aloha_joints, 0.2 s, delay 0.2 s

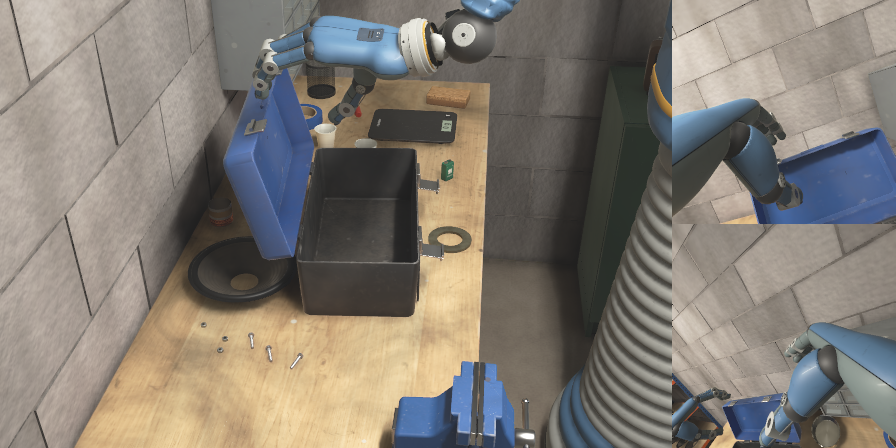R joints 144 30 -2 107 -73 39 85, 784 -274 561, 28 83 -48, 96 -23 17, 154, tips 26 -17 196, 37 167 199, 7 168 200, -22 168 194. L joints 122 -10 -10 94 -23 50 38, 911 162 394, 52 -32 -80, -83 6 -56, 111, tips 27 -7 198, 37 -143 200, 7 -144 200, -22 -144 194. Torso joints 551. Camera 913 1467 994, -3 -83 -56, -100 6 -3
[2.132, -0.173, -0.171, 1.641, -0.405, 0.874, 0.672, 0.72, 0.027, -0.007, 0.198, 0.037, -0.143, 0.200, 0.007, -0.144, 0.200, -0.022, -0.144, 0.194, 2.513, 0.522, -0.029, 1.863, -1.266, 0.681, 1.490, 1.00, 0.026, -0.017, 0.196, 0.037, 0.167, 0.199, 0.007, 0.168, 0.200, -0.022, 0.168, 0.194, 0.551]

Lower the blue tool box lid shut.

[2.072, -0.210, -0.084, 1.355, -0.472, 0.542, 0.527, 0.72, 0.027, -0.006, 0.198, 0.037, -0.144, 0.200, 0.007, -0.144, 0.200, -0.022, -0.144, 0.194, 2.514, 0.522, -0.028, 1.865, -1.268, 0.682, 1.491, 1.00, 0.026, -0.017, 0.196, 0.037, 0.167, 0.199, 0.007, 0.168, 0.200, -0.022, 0.168, 0.194, 0.551]
